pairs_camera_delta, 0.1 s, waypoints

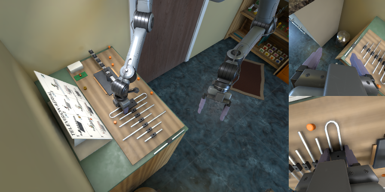R -126 70 1070, -4 54 84, -60 -69 41, 49. L 311 84 862, -24 92 31, -94 -30 15, 94. Base. Camera 967, 4 -54 -84

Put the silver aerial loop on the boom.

R: position x=+0 y=-6 z=-10 rotation rx=+0.0 ry=+0.0 rz=-0.6 grip=-10 | L: position x=+0 y=+0 z=-1 rotation rx=+0.5 ry=+0.1 rz=+0.2 | base forward=+1 left=+0 turn_left=+0.0
